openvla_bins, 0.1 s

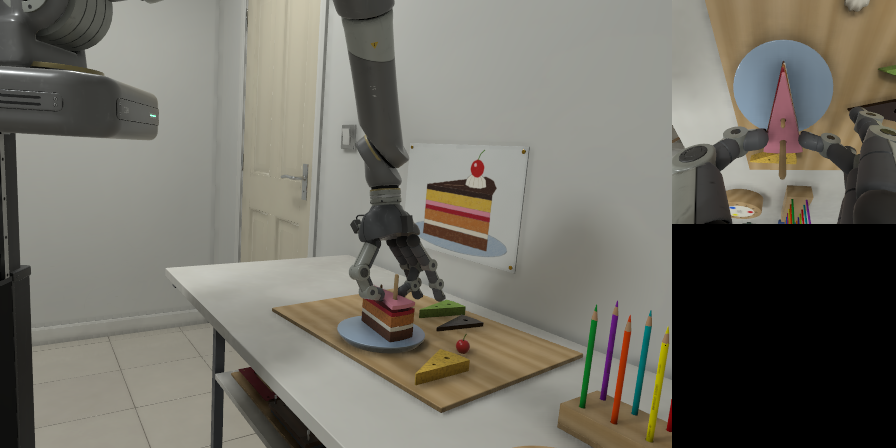R 105 138 936, 6 100 -1, 83 -4 56, 36, tips 0 -31 158, 30 94 176, 0 28 160, -30 96 176. Base. Camera 365, 6 -99 -15

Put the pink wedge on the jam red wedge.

128 127 128 125 128 125 35 128 128 128 128 128 128 128 128 128 128 128 128 128 128 128
